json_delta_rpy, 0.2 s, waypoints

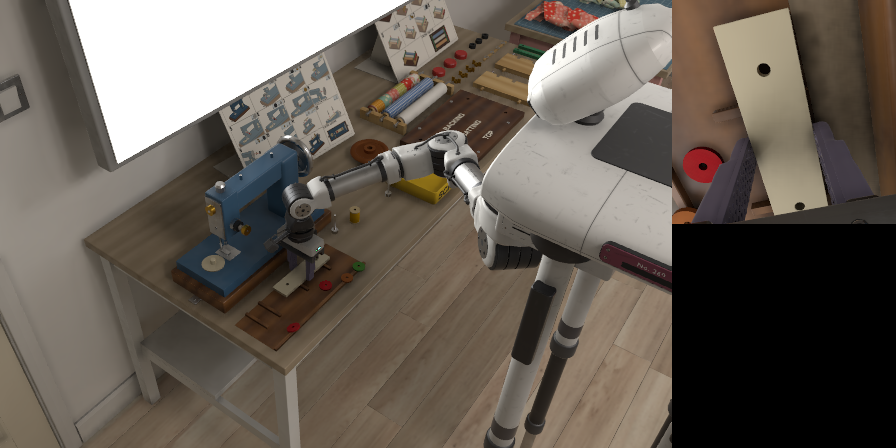R 730 37 22, 0 0 -100, 100 -2 0, 44. Base. Camera -81 960 1266, 45 -59 -66, -79 -61 0

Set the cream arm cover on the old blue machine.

{"arm": {"position": {"x": 0.2, "y": 0.1, "z": 24.8}, "grip": 0.34}, "base": {"forward": 0.1, "left": 0.2, "turn_left": 0.0}}
